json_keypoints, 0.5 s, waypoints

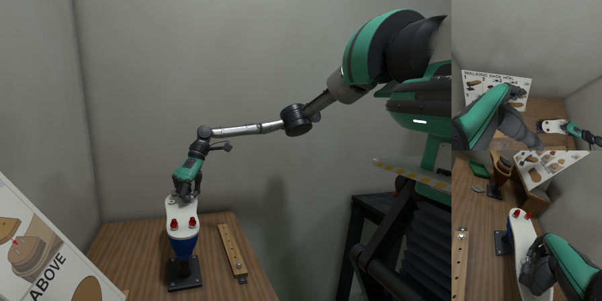R 470 -386 168, -1 -1 -100, 65 76 -1, 4, tips 18 35 106, 18 63 107, 7 44 68, -10 40 61, -21 39 54. L 498 31 646, -4 -73 -68, -93 -22 29, 96, tips 15 12 123, 21 -106 124, 4 -106 125, -13 -107 122, -28 -104 102. Base. Camera 514 261 494, -23 -94 -24, -97 23 2
{"right": {"points": [471.0, -385.6, 288.3, 461.9, -395.4, 168.4, 477.3, -377.4, 168.1], "thumb": [18.2, 34.6, 105.8], "index": [17.9, 62.7, 107.0], "middle": [6.5, 43.6, 68.2], "ring": [-9.5, 40.3, 60.6], "little": [-21.0, 39.0, 54.2]}, "left": {"points": [502.6, 118.6, 727.2, 444.2, 17.6, 662.7, 552.0, 43.6, 628.7], "thumb": [15.0, 12.0, 123.1], "index": [21.1, -105.6, 124.2], "middle": [3.9, -106.2, 125.3], "ring": [-12.6, -106.9, 121.5], "little": [-28.1, -104.4, 102.2]}, "base": [0.0, 0.0, 0.000]}

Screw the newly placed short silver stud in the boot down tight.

{"right": {"points": [468.0, -385.5, 288.1, 456.2, -384.5, 168.3, 476.2, -385.9, 168.0], "thumb": [18.2, 41.2, 102.7], "index": [19.0, 56.4, 104.8], "middle": [6.6, 43.6, 64.3], "ring": [-9.5, 41.4, 56.5], "little": [-21.1, 40.3, 51.5]}, "left": {"points": [502.5, 118.1, 727.3, 444.2, 17.2, 662.7, 552.0, 43.3, 628.8]}}
